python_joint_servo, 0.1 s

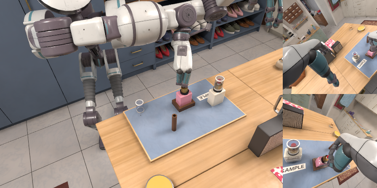R joints 150 -22 -90 86 -98 104 -58, 520 412 1016, 1 0 -100, 95 -32 1, 0, tips 24 49 132, 29 64 133, 9 54 83. L joints -32 84 121 96 93 -105 1, 454 698 1235, 0 0 -100, -100 0 0, 119, tips 21 14 152, 30 -130 154, 6 -130 154. Torso joints 287. Camera 1145 214 1606, -71 3 -70, 13 99 -8
right.servo_j([2.623, -0.375, -1.564, 1.495, -1.713, 1.819, -1.007])
right.gripper.move(0.000)
right.move_thumb(0.024, 0.049, 0.132)
right.move_index(0.029, 0.064, 0.133)
right.move_middle(0.009, 0.054, 0.083)
left.servo_j([-0.565, 1.465, 2.109, 1.675, 1.628, -1.841, 0.014])
left.gripper.move(0.119)
left.move_thumb(0.021, 0.014, 0.152)
left.move_index(0.030, -0.130, 0.154)
left.move_middle(0.006, -0.130, 0.154)
torso.move(0.287)

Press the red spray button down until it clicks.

right.servo_j([2.615, -0.384, -1.577, 1.490, -1.713, 1.815, -1.010])
right.move_thumb(0.025, 0.052, 0.131)
right.move_index(0.029, 0.060, 0.133)
right.move_middle(0.009, 0.054, 0.082)
left.servo_j([-0.566, 1.467, 2.108, 1.669, 1.627, -1.839, 0.010])
